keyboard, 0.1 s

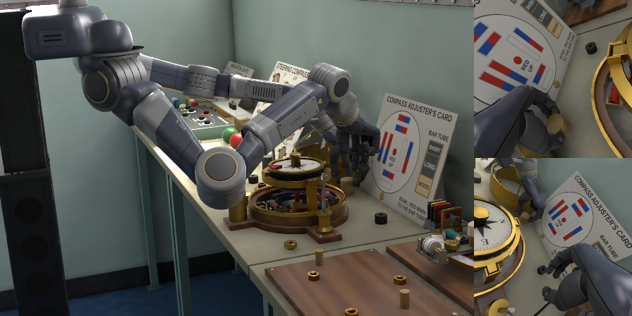R 227 439 1470, 0 100 -1, 62 0 78, 21, tips 15 29 124, 23 65 126, 6 65 125, -10 40 66, -22 39 60. L 252 546 1726, -1 100 0, -88 0 47, 28, tips 15 -24 124, 24 -66 126, 6 -67 125, -10 -40 64, -21 -39 57. Base. Camera 588, -2 26 96, 100 6 0

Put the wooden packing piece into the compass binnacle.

R> x1 L> a5 r22 s3 x15 index 0 1 1 little 0 0 -1
